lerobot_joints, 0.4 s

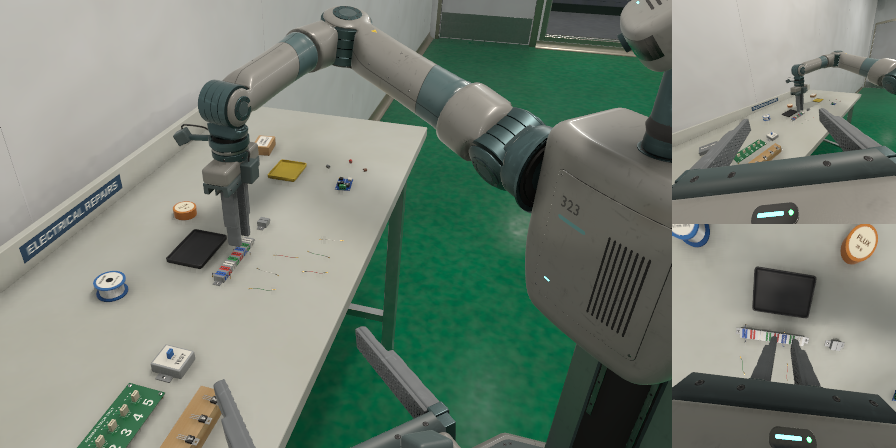R joints -31 105 29 114 101 -82 -103, 466 -500 47, 0 0 -100, -71 -70 0, 26. L joints 56 34 -28 105 -61 65 -33, 583 48 259, -3 -99 -10, -100 3 5, 128. Torso joints 594. Camera 726 395 657, -39 -75 -54, -89 46 0
{"right_j1.pos": -30.8, "right_j2.pos": 105.5, "right_j3.pos": 29.4, "right_j4.pos": 114.5, "right_j5.pos": 101.2, "right_j6.pos": -82.2, "right_j7.pos": -103.3, "right_grip.pos": 20, "left_j1.pos": 55.7, "left_j2.pos": 33.8, "left_j3.pos": -27.7, "left_j4.pos": 104.9, "left_j5.pos": -61.5, "left_j6.pos": 64.7, "left_j7.pos": -32.9, "left_grip.pos": 100, "t1.pos": 593.6}

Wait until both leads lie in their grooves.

{"right_j1.pos": -28.9, "right_j2.pos": 104.7, "right_j3.pos": 29.3, "right_j4.pos": 116.9, "right_j5.pos": 98.4, "right_j6.pos": -82.8, "right_j7.pos": -101.0, "right_grip.pos": 39, "left_j1.pos": 55.7, "left_j2.pos": 33.9, "left_j3.pos": -27.7, "left_j4.pos": 105.0, "left_j5.pos": -61.5, "left_j6.pos": 64.7, "left_j7.pos": -32.9, "left_grip.pos": 100, "t1.pos": 593.6}
